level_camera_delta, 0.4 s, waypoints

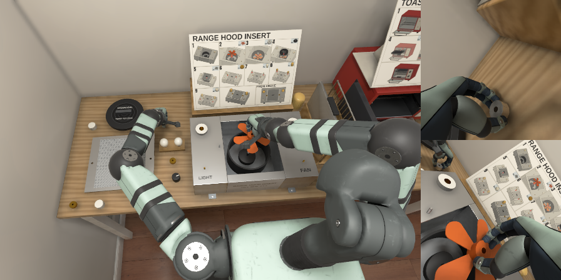R 159 768 454, 1 100 1, -26 -1 97, 24, tips 13 20 104, 20 56 106, 5 56 105, -8 36 47. L -196 952 618, 0 100 0, 7 0 -100, 21, tips 12 -22 104, 20 -56 105, 6 -55 105, -8 -34 51. Base. Camera 975, 1 87 49, 100 -1 0

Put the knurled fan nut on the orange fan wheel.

R507562500500500500485t502515496i498490497m500495498r500500500 L514422464500515500485t501486496i499507498m500507498r500500498 B500500500
